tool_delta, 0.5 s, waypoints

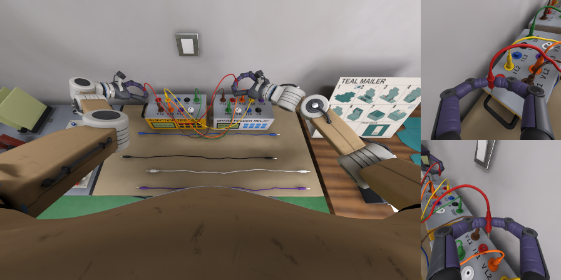R 106 415 493, -68 25 69, 63 -29 72, 5, tips 0 -15 129, 0 7 131. L -305 488 510, 57 57 59, 62 17 -77, 7, tips 0 12 130, 0 -11 130. Base. Head 0 63. Camera 671, 0 89 45, 100 0 0

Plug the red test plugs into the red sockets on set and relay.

R433506539510503532495t500520486i500470473 L528510534492522481493t500491494i500517490 B500500500 E499499
